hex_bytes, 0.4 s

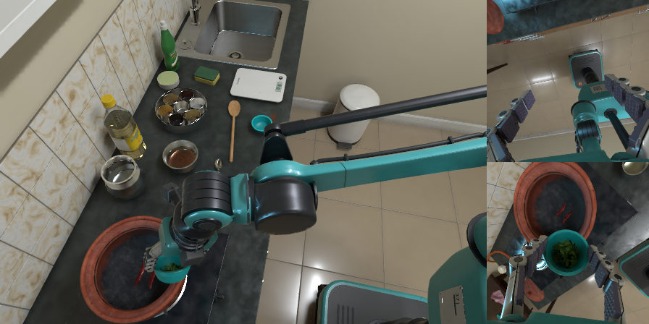R -139 611 159, -36 93 -6, 89 36 28, 71. L 171 347 -78, 0 100 0, 20 0 98, 116. Camera 1770, 0 84 54, 100 0 0

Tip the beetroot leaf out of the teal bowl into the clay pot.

8926FA87F96E5C1A8F7838018057FF800800800000
